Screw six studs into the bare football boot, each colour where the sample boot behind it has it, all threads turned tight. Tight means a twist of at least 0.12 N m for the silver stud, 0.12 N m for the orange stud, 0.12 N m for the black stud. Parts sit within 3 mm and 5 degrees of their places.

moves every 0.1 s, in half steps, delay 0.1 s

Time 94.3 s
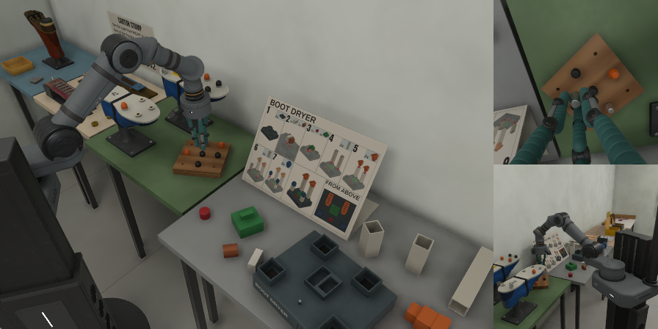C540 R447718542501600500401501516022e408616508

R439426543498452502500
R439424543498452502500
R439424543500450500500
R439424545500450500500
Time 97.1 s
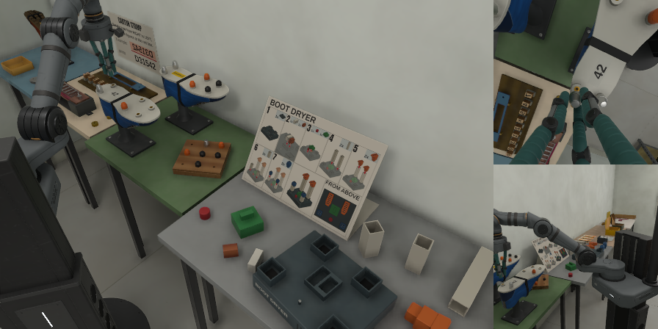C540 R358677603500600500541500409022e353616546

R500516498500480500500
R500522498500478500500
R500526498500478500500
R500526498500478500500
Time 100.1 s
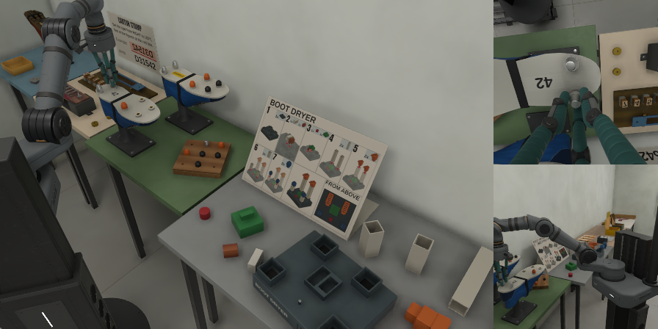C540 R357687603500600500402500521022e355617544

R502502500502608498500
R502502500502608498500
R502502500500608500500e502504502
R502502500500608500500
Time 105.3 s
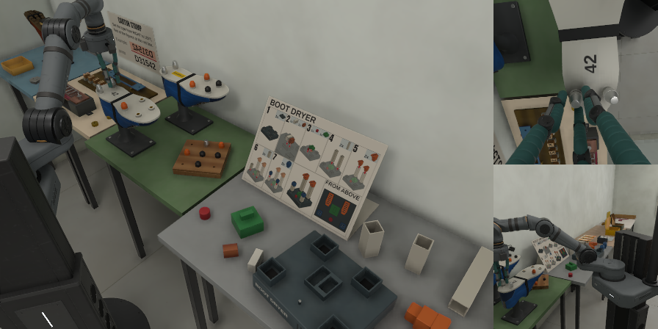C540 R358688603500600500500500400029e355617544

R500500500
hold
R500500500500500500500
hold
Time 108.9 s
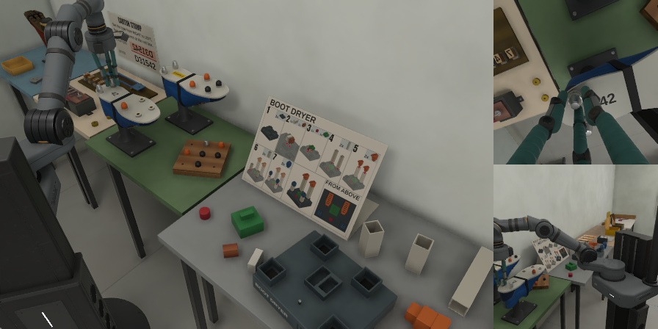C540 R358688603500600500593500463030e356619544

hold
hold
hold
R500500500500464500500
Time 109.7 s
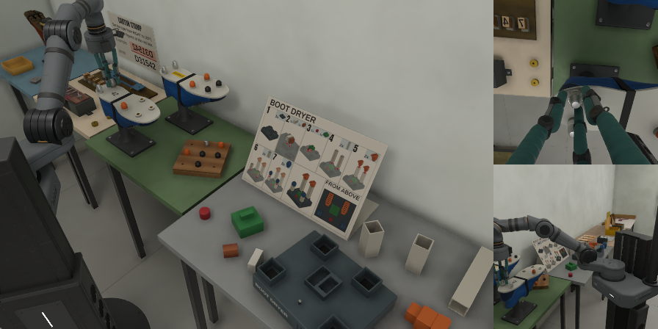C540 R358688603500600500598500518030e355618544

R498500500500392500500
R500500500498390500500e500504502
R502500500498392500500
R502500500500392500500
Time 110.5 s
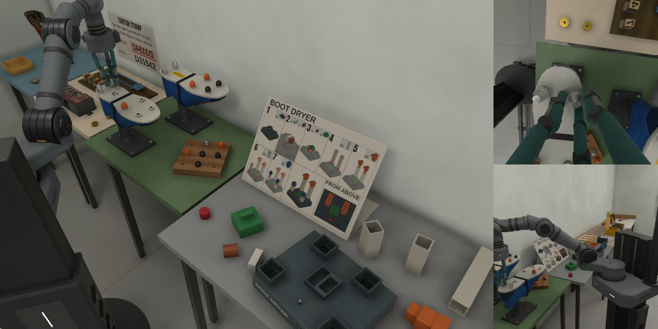C540 R358688603500600500476500597030e355617544

R500500500498392500500
R500500500498392500500
R500500500500392500500
R500500500500392502500
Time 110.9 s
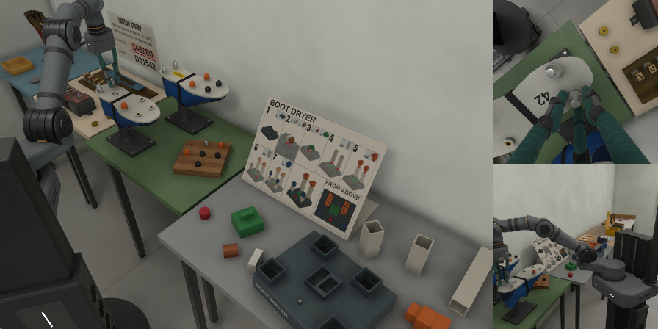C540 R358688603501600500413501549030e355617544

R500500500498392500500
R502500500498392500500
R498500500498392500500
R500500500500392500500
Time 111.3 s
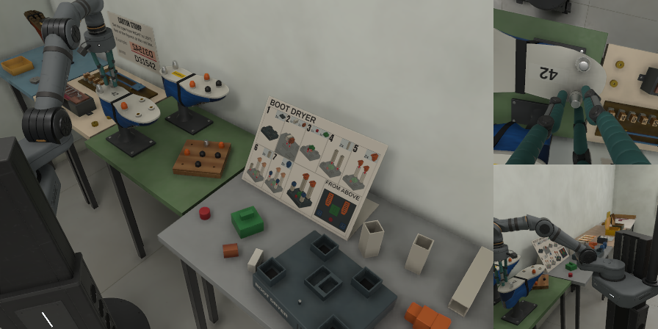C540 R358688603500600500404500471030e354616544

R500500500500392500500e502504500
R502500500500392500500
R502500500498392500500
R500500500498392500500
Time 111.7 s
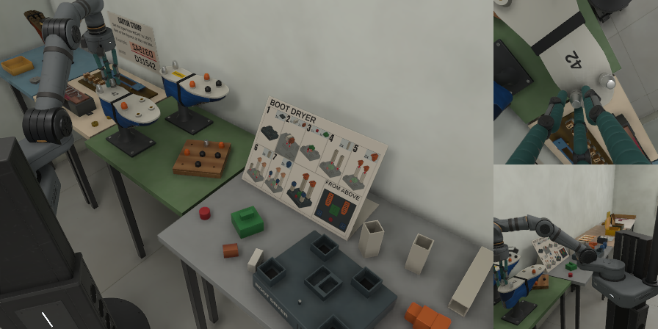C540 R358688603500600500456500410030e355617544

R498500500500400500488
R500500500500434500500
R500500500500472500500
R500502500500492500500
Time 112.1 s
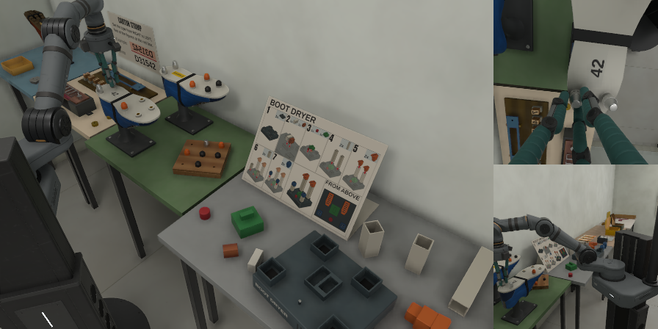C540 R358687603500600500514500401023e354616544

hold
hold
R500500500500536500500
R500500500500572500500e502506502
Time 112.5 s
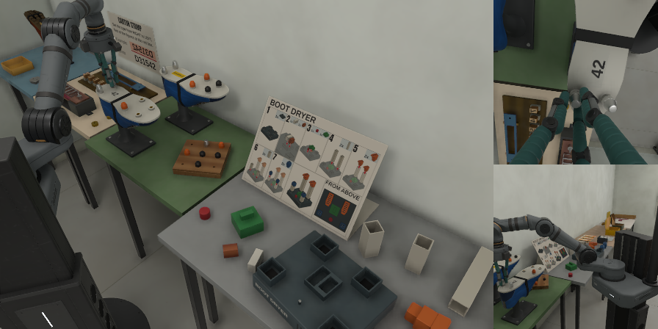C540 R357688603500600500513500401022e354616544

R500500500500592500500
R502500500500600500500
R500500500500604500500
R500500500500604498500
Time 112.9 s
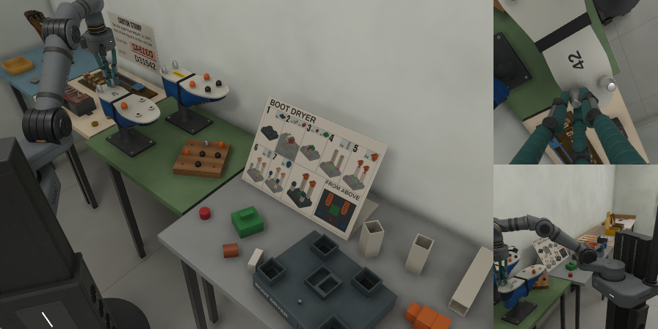C540 R358688603500600500446500416022e354617544

R500500500500604498500e500504500
R500500500502606500500
R502500500502604500500
R500500500500604500500
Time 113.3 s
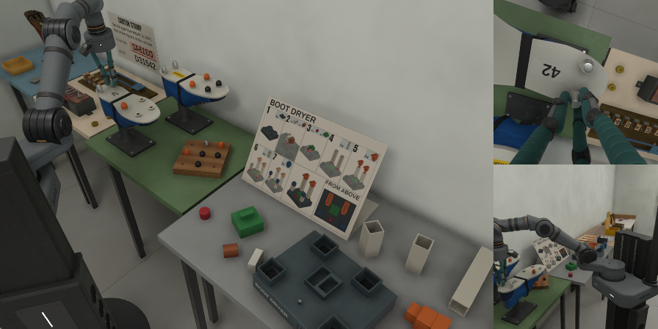C540 R357688603500600500402500479022e355617544

R500500500500606500500
R500500500502604500500e504504499
R500500500502604500500
R502500500502606500500
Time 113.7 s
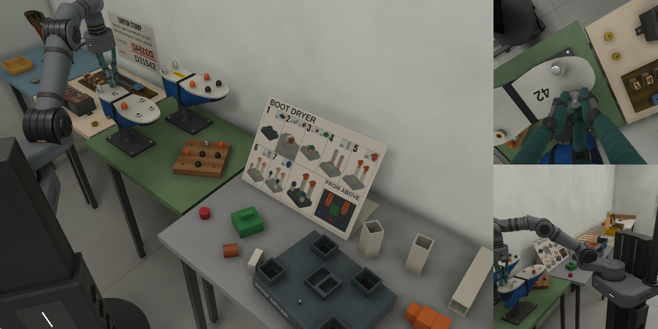C540 R357688603500600500416500554022e355617544

R500500500500606498500
R500500500500604498500
R500500500502604500500
R502500500502598500500
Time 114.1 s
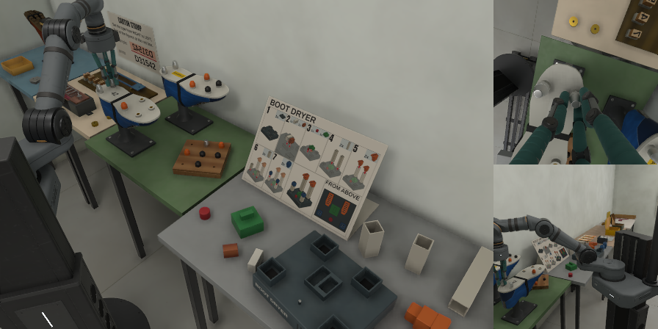C540 R357688603500600500480500598022e355617544

R500500500500574498500e500506502
R500500500500550498500
R500500500500538500500
R502500500500534500500
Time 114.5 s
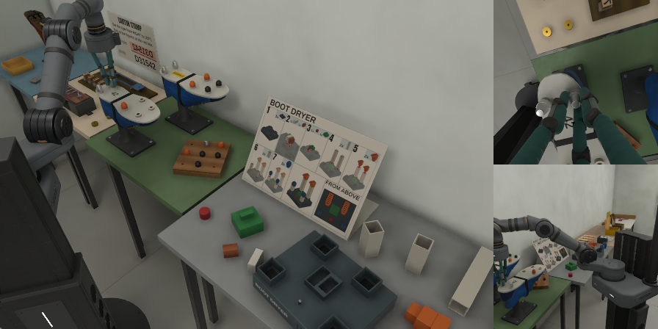C540 R357688603500600500530500595022e355617544

R500500500500534500500
R500500500500540500500
R500500500502564500500
R500500500502588500500
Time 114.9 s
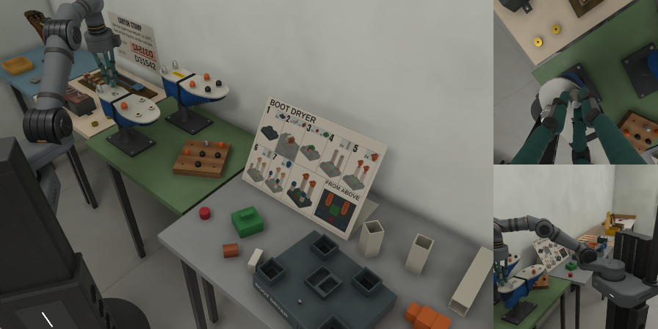C540 R357688603500600500557500582022e355618544

R500500500500602500500
R500500500500604500500e503506504
R500500500500604498500
R500500500500602500500
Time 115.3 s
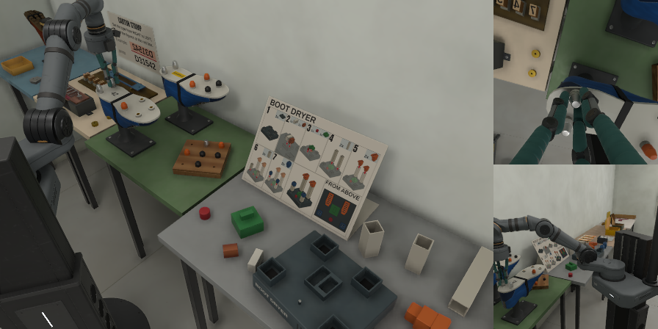C540 R357688603500600500598500521022e355617544

R500500500500586500500
R500500500500564498510
R500500500500536498508
hold
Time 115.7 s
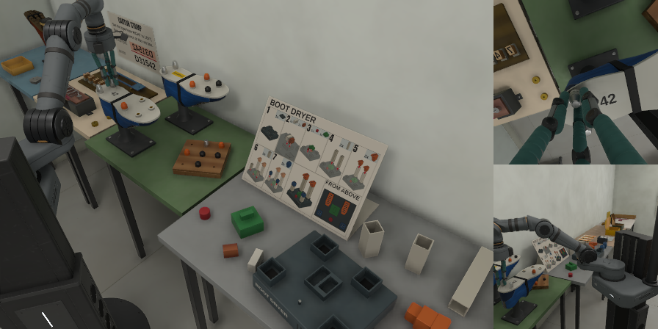C540 R357688603500600500593500464024e355618544

hold
hold
hold
R500500500500464500500
R500500500500426502500e504502499
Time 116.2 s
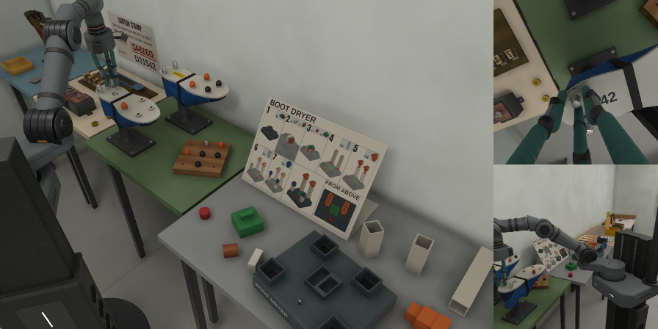C540 R357688603501600500594499465030e355618544

R500500500500406502500
R502500500500398500500
R500500500500392500500
R498500500500392500500
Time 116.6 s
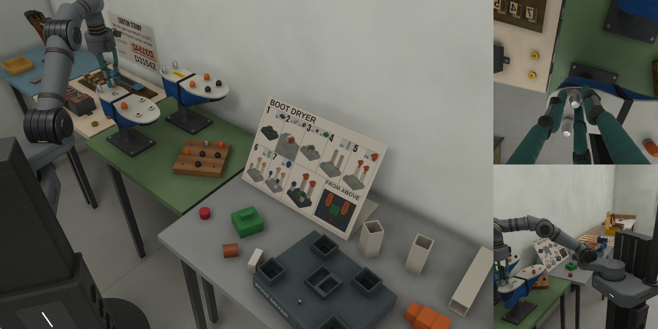C540 R358688603500600500593500536030e355617544

R500500500500392500500
R502500500498392500500e502506502
R502500502498392500500
R500500502500392500500
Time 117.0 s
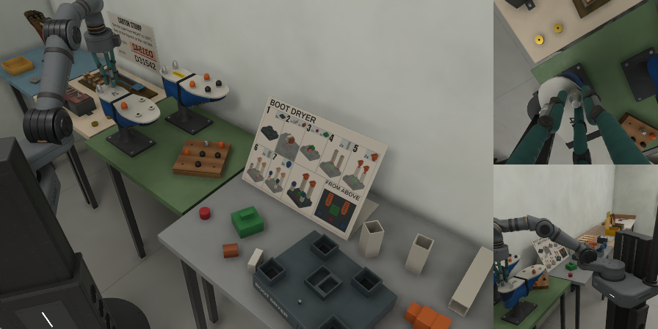C540 R358688603500600500538500592030e355617544

R498500500500394500500
R498500498498392500500
R500500500498392500500
R500500500500392502500
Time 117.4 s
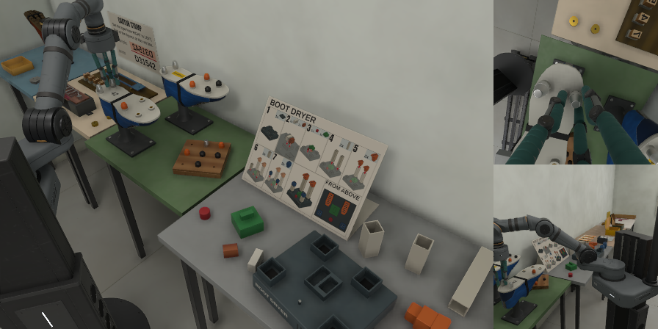C540 R358688603501600500459500591030e355617544

R500500500500392502500e504502499
R502500500500394500500
R500500500498392500500
R500500500498392500500
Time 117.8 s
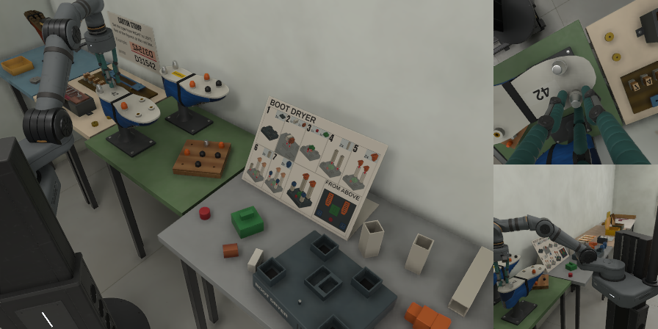C540 R358688603500600500406500534030e355617544

R500500500500392500500
R500500500500392500500
R500500500500392500500
R500502500498392500500e502506502
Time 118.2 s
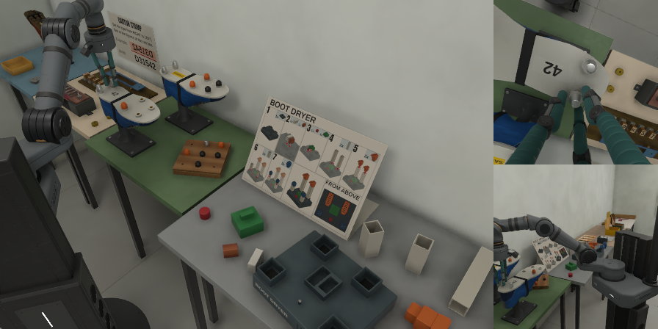C540 R358688603500600500411500455030e354616544

R500500500498394500500
R502500500500392500500
R500500500500392500500
R500500500500400500482
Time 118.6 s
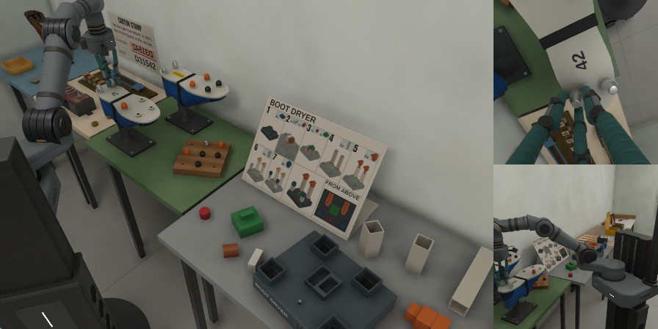C540 R358688603500600500471500404030e355616544

R500500500500434500500
R500500500500470500500
hold
hold
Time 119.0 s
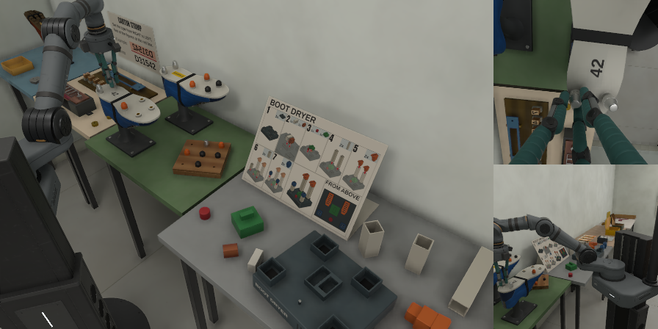C540 R358688603500600500512500401022e354616544

R500500500500536500500
R500500500500572500500e504508501
R500500500500594500500
R500500500500602500500
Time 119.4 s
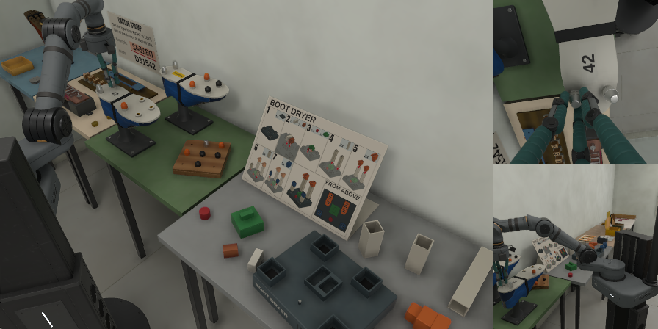C540 R357688603500600500477500403022e355617544

R500500500500604500500
R500500500500606500500
R500500500500606500500
R500500500500606498500
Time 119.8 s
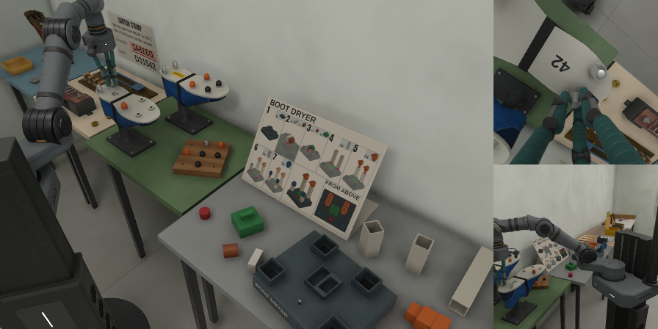C540 R357688603500600500415500448021e355617544

R500500500500606498500e500504498
R500500500502606500500
R502500500502604500500
R500500500500606498500
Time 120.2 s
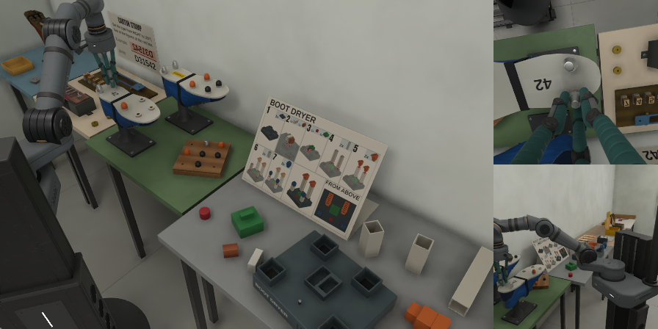C540 R357688603500600500403500524021e355617544

R500500500500606498500
R500500500502606498500e502504500
R500500500502606498500
R502500500502606500500
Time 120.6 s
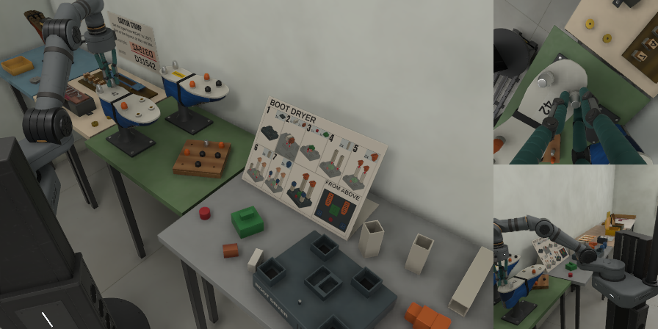C540 R357688603500600500449500586021e355617544

R502500500500606500500
R500500500500604498500
R500500500502606498500
R500500500502606498500e502504500
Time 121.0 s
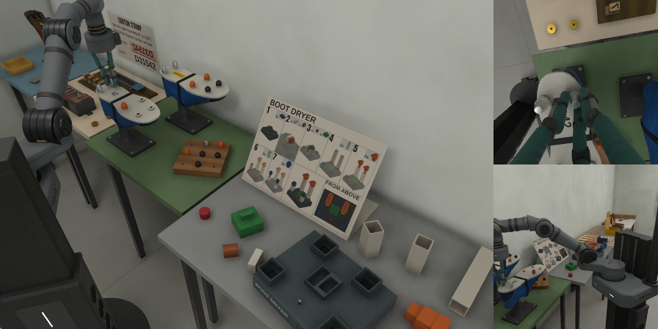C540 R357688603500600500525500597021e355617544

R502500500500606498500
R502500500502606500500
R500500500502606498500
R500500500500604498500
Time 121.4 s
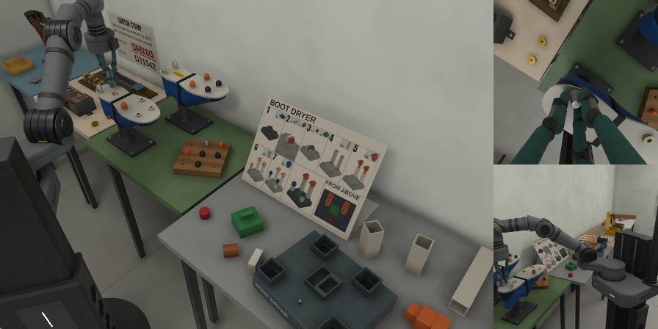C540 R357688603500600500587500549021e355618544

R500500500500590500500
R500500500500574500500
R502500500500556500500
R500500500500538500500e502508502
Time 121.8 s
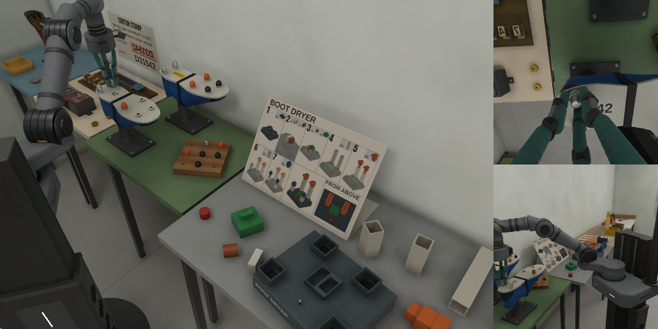C540 R357688603500600500600500491022e355617544

R502500500500520498500
hold
hold
R500500500500502500500
hold
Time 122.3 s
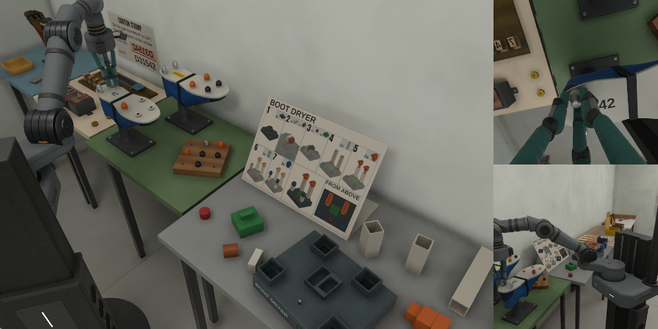C540 R357688603500600500598500479021e355618544

R500500500500502500510
R502500500500502500509
hold
hold
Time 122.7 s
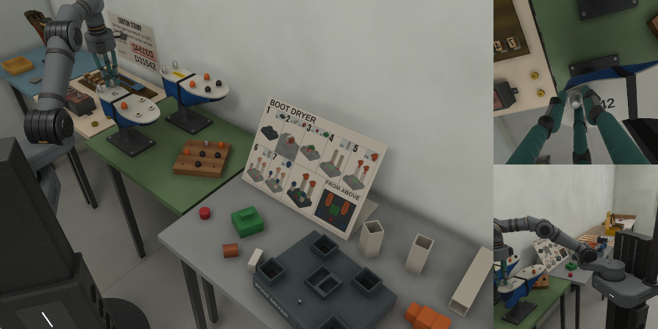C540 R358688603500600500598500479031e355618544

R498500500
hold
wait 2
R500486500
R502470500500496500500
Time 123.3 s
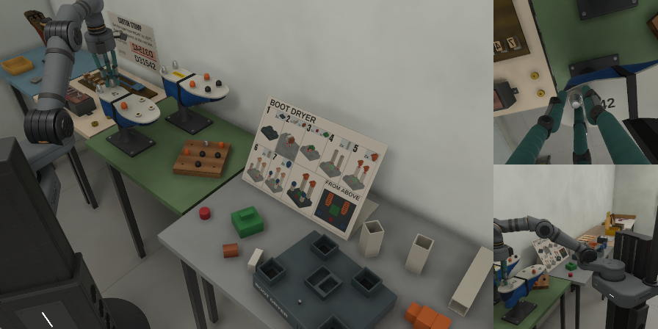C540 R358688603500600500598500479031e355618544

R507454495500478500500
R518448486500456500504
R545458471500436500500
R572476453498424500500
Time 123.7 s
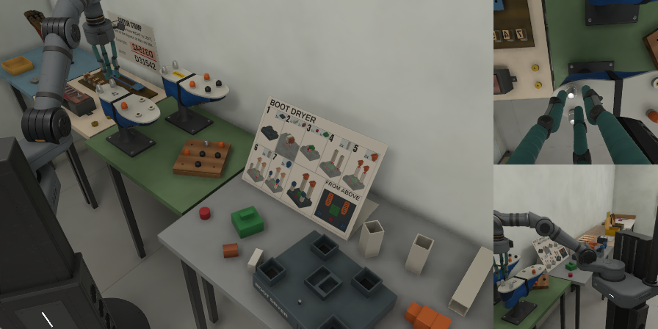C540 R360678601500600501600500501033e355615543

R586490442498420500500
R586498440498418500500
R584500441500418500500
R584500443500418500500
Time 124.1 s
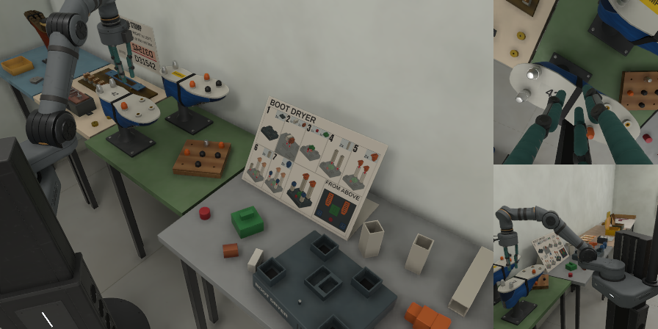C540 R379676589500600500581500558034e365609533

R586500442498418500500
R586500442498416500500e553496457
R584500443498418500500
R584502441498418500500
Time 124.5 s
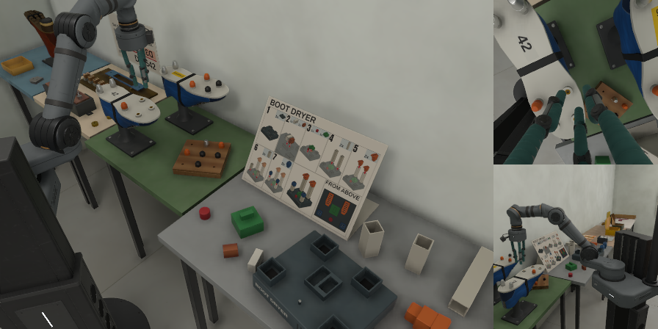C540 R398676577500600500532500595035e376606522

R583512443498418500500
R577528448500418500500
R567554456500418500500
R550576466500418500500
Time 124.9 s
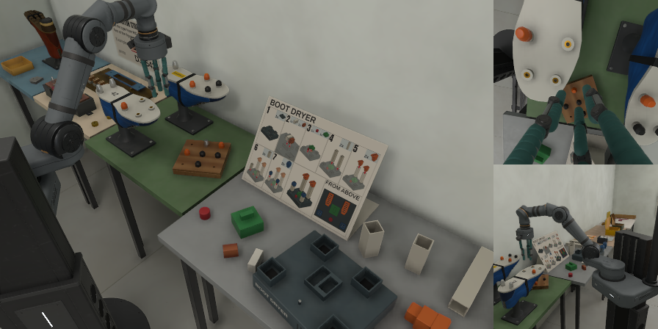C540 R415680565500600500472500596035e386605514

R538590474498418500500
R531594480498418500500
R529594482500418500500e534536495
R529594482502418500500
